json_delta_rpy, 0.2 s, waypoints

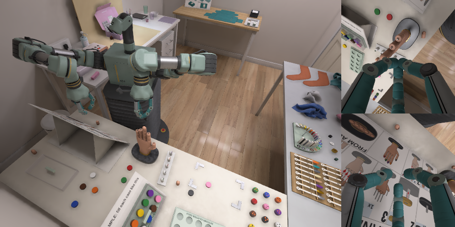R 429 -108 221, -1 0 -100, 17 99 0, 23, tips 0 -20 146, 17 10 146, -17 10 146. L 450 192 275, 28 4 -96, -68 -69 -23, 0, tips 0 8 147, 6 -3 147, -6 -3 147. Base. Camera 940 374 844, -68 -8 -73, -17 98 6

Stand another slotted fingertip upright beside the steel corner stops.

{"right": {"position": {"x": -5.7, "y": 0.3, "z": 2.7}, "rotation": {"roll": 0.0, "pitch": -0.4, "yaw": 0.0}, "thumb": {"thumb_x": 0.0, "thumb_y": -0.2, "thumb_z": 0.1}, "index": {"index_x": 0.1, "index_y": 0.1, "index_z": 0.0}, "middle": {"middle_x": -0.1, "middle_y": 0.1, "middle_z": 0.0}}, "left": {"position": {"x": -6.1, "y": 0.2, "z": 3.1}, "rotation": {"roll": 0.1, "pitch": -0.7, "yaw": 0.0}, "thumb": {"thumb_x": 0.0, "thumb_y": -3.5, "thumb_z": -1.8}, "index": {"index_x": -5.1, "index_y": 2.7, "index_z": -2.8}, "middle": {"middle_x": 5.0, "middle_y": 2.9, "middle_z": -2.8}}, "base": {"forward": -28.8, "left": 6.7, "turn_left": 0.2}}
